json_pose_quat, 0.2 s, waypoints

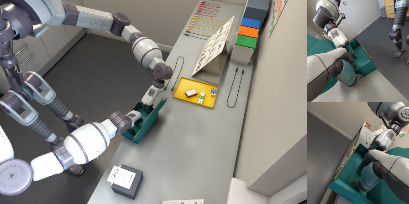R 606 64 804, 7 1 -100, 13 99 2, 15, tips 21 33 153, 23 84 155, 9 54 93. L 635 203 818, 1 -2 -100, 20 98 -2, 0, tips 25 -45 152, 25 -70 153, 9 -56 79. Base. Camera 960 -498 1878, -24 57 -79, 93 37 -1
{"right": {"position": [0.606, 0.064, 0.804], "rotation": [0.033, 0.066, 0.997, 0.009], "gripper": 0.015, "thumb": [0.021, 0.033, 0.153], "index": [0.023, 0.084, 0.155], "middle": [0.009, 0.054, 0.093]}, "left": {"position": [0.635, 0.203, 0.818], "rotation": [0.005, 0.100, 0.995, -0.010], "gripper": 0.000, "thumb": [0.025, -0.045, 0.152], "index": [0.025, -0.070, 0.153], "middle": [0.009, -0.056, 0.079]}, "base": [0.000, 0.000, 0.000]}

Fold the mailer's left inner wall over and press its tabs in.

{"right": {"position": [0.602, 0.064, 0.789], "rotation": [0.029, 0.068, 0.997, 0.020], "gripper": 0.017, "thumb": [0.029, 0.032, 0.154], "middle": [0.009, 0.055, 0.092]}, "left": {"position": [0.636, 0.203, 0.812], "rotation": [0.005, 0.100, 0.995, -0.005], "thumb": [0.027, -0.056, 0.149], "index": [0.025, -0.067, 0.152], "middle": [0.009, -0.055, 0.079]}}
